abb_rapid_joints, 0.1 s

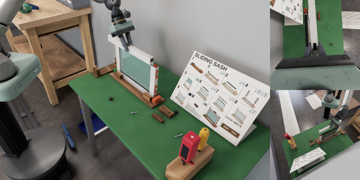R joints -56 44 -46 86 5 45 59, 644 192 260, 39 -31 -87, -63 -78 0, 21. Torso joints 495. Base. Camera 834 -702 742, -14 76 -63, 98 18 0
MoveAbsJ [-55.9,43.9,-45.7,85.8,5.3,45.1,59.1], vmax, fine, tool0;
g_MoveTo 21.0;
Set_torso [494.9];
Set_base [0.0,0.0,0.0];

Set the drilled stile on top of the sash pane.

MoveAbsJ [-54.0,47.0,-45.1,78.2,6.0,49.9,60.2], vmax, fine, tool0;
g_MoveTo 0.0;
Set_base [-0.1,0.0,0.0];
